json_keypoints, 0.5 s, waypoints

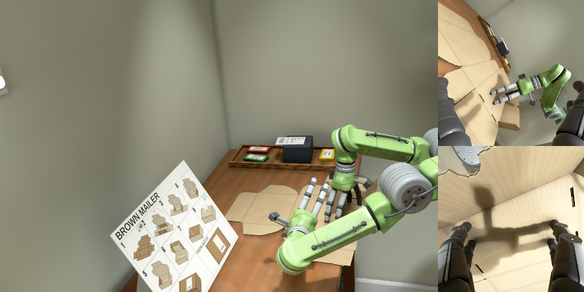R 537 -8 790, 5 -1 -100, 38 92 2, 126, tips 18 -76 146, 18 74 147, -18 75 146, -18 -74 146. L 625 182 902, 8 -100 -6, -47 -9 88, 126, tips 19 100 127, 18 -102 128, -18 -102 129, -18 102 129. Base. Camera 374 1415 1638, 34 -86 -38, -94 -32 -12
{"right": {"points": [530.6, -6.8, 910.1, 509.4, -75.1, 789.2, 564.9, 60.0, 791.4], "thumb": [18.1, -75.6, 145.9], "index": [18.4, 73.8, 146.8], "middle": [-18.4, 74.8, 146.4], "ring": [-18.4, -74.3, 146.5]}, "left": {"points": [615.6, 301.9, 908.9, 590.9, 176.1, 966.2, 658.8, 188.9, 837.5], "thumb": [18.6, 100.4, 127.2], "index": [18.4, -102.3, 128.5], "middle": [-18.4, -101.8, 128.9], "ring": [-18.4, 101.9, 128.8]}, "base": [0.0, 0.0, 0.000]}

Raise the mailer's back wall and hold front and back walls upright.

{"right": {"points": [496.3, -3.1, 898.7, 508.5, -67.5, 776.4, 558.9, 61.4, 793.0], "thumb": [18.1, -67.0, 148.3], "index": [18.4, 74.1, 147.3], "middle": [-18.4, 74.0, 146.4], "ring": [-18.4, -70.3, 147.5]}, "left": {"points": [622.2, 301.3, 911.0, 594.8, 175.7, 967.6, 663.6, 187.9, 839.3], "thumb": [18.6, 100.7, 126.9], "index": [18.4, -102.6, 128.9], "middle": [-18.4, -102.1, 128.6], "ring": [-18.4, 102.2, 128.6]}, "base": [0.1, -0.1, 0.000]}
